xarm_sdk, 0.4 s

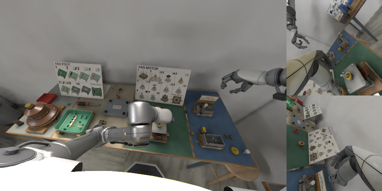R 540 -389 328, 27 -8 -96, 71 69 14, 24, tips 15 30 134, 25 70 135, 7 71 135, -11 44 71. L 386 -60 199, 41 3 -91, -14 99 -3, 21, tips 15 -25 122, 17 -76 123, 6 -48 81, -11 -44 72. Base. Head 7 49. Camera 130 6 682, 65 9 -75, 13 -99 0
right.set_servo_cartesian([540.3, -388.8, 328.3, 171.5, 13.7, 131.9])
right.set_gripper_position(197)
right.move_thumb(15.2, 30.3, 134.3)
right.move_index(25.4, 70.4, 135.1)
right.move_middle(6.7, 70.6, 135.2)
right.move_ring(-10.7, 43.6, 70.8)
left.set_servo_cartesian([386.4, -59.8, 199.0, -178.3, 24.5, -171.5])
left.set_gripper_position(175)
left.move_thumb(15.5, -24.6, 121.8)
left.move_index(17.1, -76.5, 123.3)
left.move_middle(6.4, -47.9, 81.1)
left.move_ring(-10.7, -43.8, 71.7)
base.move(0.0, 0.0, 0.0)
head.move(7.4, 48.7)

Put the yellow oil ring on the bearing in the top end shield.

right.set_servo_cartesian([542.1, -387.5, 328.0, 171.7, 13.7, 131.9])
right.set_gripper_position(201)
right.move_thumb(15.0, 30.0, 134.2)
right.move_index(25.4, 70.0, 135.1)
right.move_middle(6.7, 70.5, 134.6)
right.move_ring(-10.7, 43.6, 70.5)
left.set_servo_cartesian([387.7, -58.8, 198.0, -178.5, 24.7, -171.5])
left.move_thumb(15.6, -24.5, 121.8)
left.move_index(17.0, -75.9, 123.3)
left.move_middle(6.3, -47.9, 81.1)
left.move_ring(-10.7, -43.8, 71.6)
base.move(-0.1, 0.0, 0.0)
